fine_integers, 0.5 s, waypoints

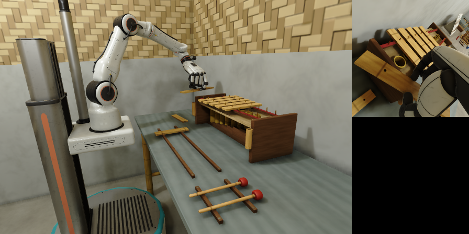R 634 155 217, 0 1 -100, 37 -93 -1, 18, tips 24 40 155, 24 94 156, 9 64 89, -14 60 80, -31 59 72. Base. Camera 111 -1031 434, 28 91 -29, 95 -31 -4
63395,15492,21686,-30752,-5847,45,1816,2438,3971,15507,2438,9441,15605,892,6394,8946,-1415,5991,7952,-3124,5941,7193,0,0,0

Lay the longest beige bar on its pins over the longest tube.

68517,10585,22421,-31421,-165,111,314,2618,6017,14618,2828,7416,14693,894,6349,8965,-1434,6022,7933,-3057,5920,7229,10,-18,-1
